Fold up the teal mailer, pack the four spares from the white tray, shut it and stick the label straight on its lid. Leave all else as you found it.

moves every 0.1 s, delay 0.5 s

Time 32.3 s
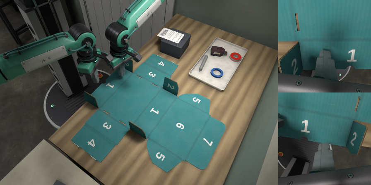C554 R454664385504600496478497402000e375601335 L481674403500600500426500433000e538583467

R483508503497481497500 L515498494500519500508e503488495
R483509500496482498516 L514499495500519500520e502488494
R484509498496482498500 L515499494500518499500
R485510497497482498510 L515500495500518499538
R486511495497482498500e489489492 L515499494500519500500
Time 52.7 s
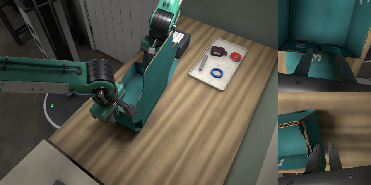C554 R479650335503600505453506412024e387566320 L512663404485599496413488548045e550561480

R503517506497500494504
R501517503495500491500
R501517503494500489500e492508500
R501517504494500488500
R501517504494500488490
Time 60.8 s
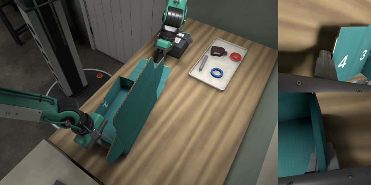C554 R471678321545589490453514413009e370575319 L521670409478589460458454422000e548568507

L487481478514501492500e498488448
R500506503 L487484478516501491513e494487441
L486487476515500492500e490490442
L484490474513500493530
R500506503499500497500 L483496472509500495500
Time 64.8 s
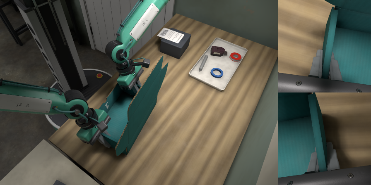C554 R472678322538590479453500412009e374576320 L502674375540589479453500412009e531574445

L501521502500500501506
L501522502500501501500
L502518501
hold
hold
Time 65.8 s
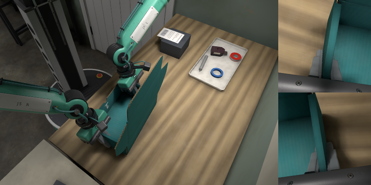C554 R472678322538590479453500412009e375576320 L502678375538590480453500412010e530576445

hold
hold
R499506498499500498523 L502501501498501498522
hold
L502502501
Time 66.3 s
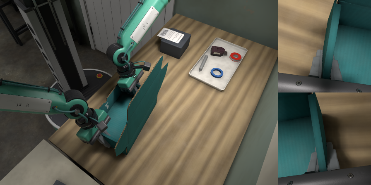C554 R472678322538590479453500412009e374576320 L502678375538590480453501412010e530575444

hold
R494496501 L497492504
R486477506 L488472509e507486501
R482462511500497498503 L483454514e511477502
R481458512499492500500 L483448519e513474505
R484465510499488501500 L492455526e515476512
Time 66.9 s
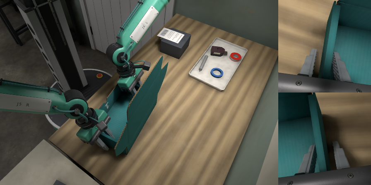C554 R472678322539590478453499412032e374576320 L502677375539590479453500412032e530575444

R489471506499485502500 L508465534501499500500e520477523
R493475503499483503500 L522477539501498501503e524479535
R494476501499482503500 L532488542501498501500e524484544
R493476498500482502503 L537496541501498501504e522488549
R494476496499482502500 L539500539501497502500e519489551
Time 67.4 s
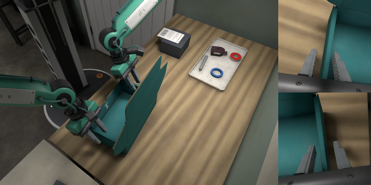C554 R465666325540589480457499410035e364569317 L496662380540589478452500412032e535567446

R495477493499482503500 L542502535501497502504e515488549
R496478490499482503500 L545503532500497501500e511487546
R497479488499482503500 L546504529500497501505e508489545
R497480487499482503500 L546505528501497502500
R497480486499482503500 L547505526501498502504
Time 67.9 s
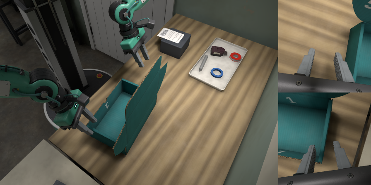C554 R460652325541591492487497401036e358554313 L508651400539590480454500411039e547557466

R498480485499482503500 L548506525501498501500
R499482484499482503503 L549506524501497501504
R500482484498482502500 L549506523501497501500e497503533
R501482484498482502500 L549507522500497501505
R502482483499482503500e512497499 L549507522500497501500
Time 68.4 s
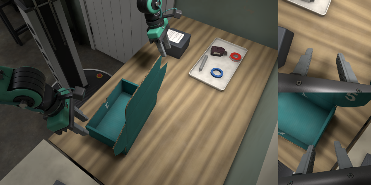C554 R458640319537593504521496402038e356542312 L532653417537591483460499409048e553551492

R504484483499482503500e515497499 L549506521501498501503
R506486483499482502500e519498500 L549507521501498501500
R509488483499482502500 L548507521501497501500
R512489483498482503500 L549506521500497501500
R514492484498482503500 L538504516500498501500
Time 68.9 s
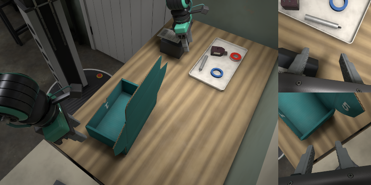C554 R458630310529595513552496415041e356539312 L559656431535593486464500407061e552550512

R516493485499483502500 L517501509
R512495489499487502500 L502499502
R505497495499493501500
R499499499
hold
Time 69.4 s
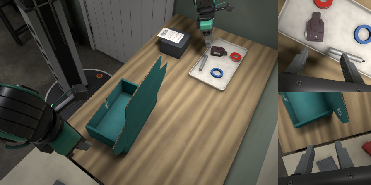C554 R463622301519596521578498438041e366538312 L586660442533594489468500405064e551549518

hold
hold
hold
R498500500 L498500500
hold
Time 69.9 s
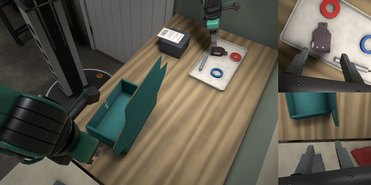C554 R469620296512597523589500454041e376540313 L591661444532594489469500405064e550549518

hold
hold
L515509498500497500500
L529521496500494500500
L526529495500494500500e502518468
L515531497500496500500e501520470
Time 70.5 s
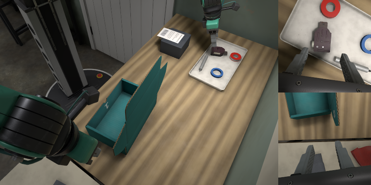C554 R468620296512597523589500454041e376540313 L590661444532594490469500405064e550549518

L506527499e499518478
L501520501
L499510501
hold
L499499500500500499472
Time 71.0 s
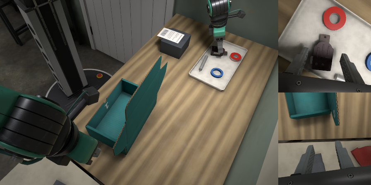C554 R468620296512597523589500454041e376540313 L600671443533594492476500403064e551554510

hold
hold
L498499500
L498496500
L499482500499500500493
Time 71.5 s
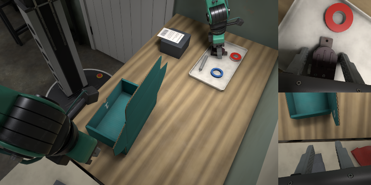C554 R468620296512597522589500454041e376540313 L601679443533594492477500403064e551560504

L500467500
L499460501e502478514
L498461501
L498475500
hold
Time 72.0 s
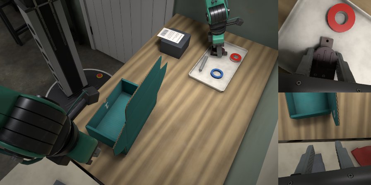C554 R468620296512597523589500454041e376540313 L601678443534594492477500403041e551560504

hold
hold
L480489494500501500500
L460479488500502500500
L451477485500503500500e500491504
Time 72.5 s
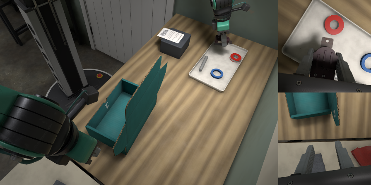C554 R468620296512597522589500454041e376540313 L601661443534594492477499403041e551550512

L450482484500503500500e501492498
L449487483501504500500e502495492
L449491483501504500500e502499490
L449493483500503501500e502501487
L448495483500503501500e502505482
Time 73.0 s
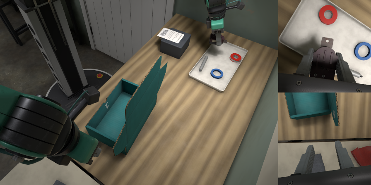C554 R468620296512597523589500454041e376540313 L591657439533594491475500403041e551548515

L447497483500504500500e502507479
L448498483500504500500e502507475
L449498482500504500500e502506471
L450498480500504500500e501507466
L451498477500503500500e499511462
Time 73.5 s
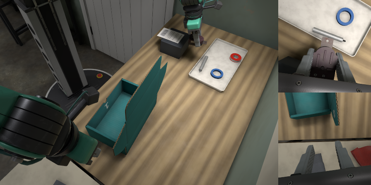C554 R468620296512597523589500454041e376540313 L563651429532594489469500405041e552546512

L452498473500503501500e497512458
L454498470500504501500e495510454
L458497467500504500500e492509451
L461498464500503500500e489510450
L464498461499503500500e486508450
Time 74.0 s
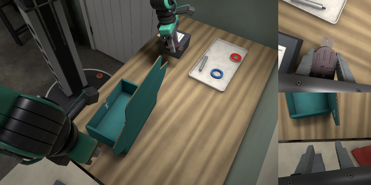C554 R468620296512597523589500454041e376540313 L536650419532594487462500407041e553549499

L469497457499504500500e484506452
L472497455500504500500e482506454
L474498454e479507455
L475501453e476507455
L477506454
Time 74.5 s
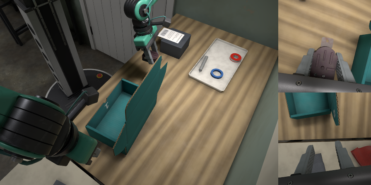C554 R468620296512597523589500454041e376540313 L513650400531594486457500410041e550555474

L478514459
L485529472
L493544487e480528486
L499549497e484528494
L501545501e486527498
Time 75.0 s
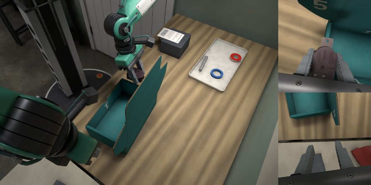C554 R468621296512597523589500454041e376540313 L499650374530594485453501412041e539558449

L500535502e488522499
L500523503e492515500
L500511502
hold
hold
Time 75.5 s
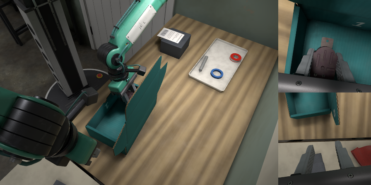C554 R468620296512597523589500454041e376540313 L494670363530594484453501412041e527571436

L500499501499500500517
hold
hold
hold
L500496501
